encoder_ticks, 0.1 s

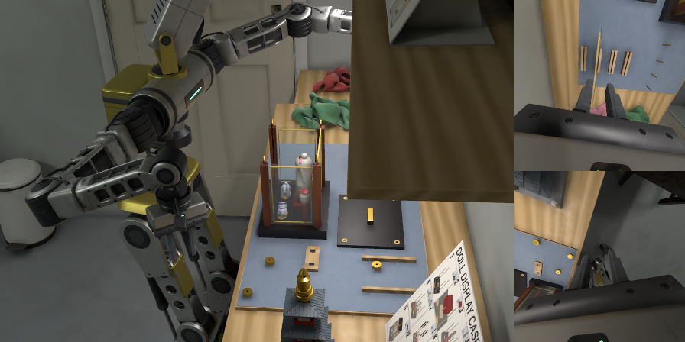R joints 108 101 -86 112 -85 111 -124, 283 -481 303, 0 0 -100, -70 -72 0, 31. L joints 108 42 -122 48 114 -85 97, 563 415 254, 0 -2 -100, -99 -10 0, 22. Torso joints 464. Base. Camera 840 -1437 1186, -31 78 -54, 94 33 -6
3277,3193,1064,3322,1081,3308,642,31,3277,2520,661,2590,3348,1078,3153,22,464,0,0,2048

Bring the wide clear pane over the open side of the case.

3277,3193,1064,3322,1081,3308,642,31,3255,2517,657,2586,3339,1105,3215,22,464,0,0,2048
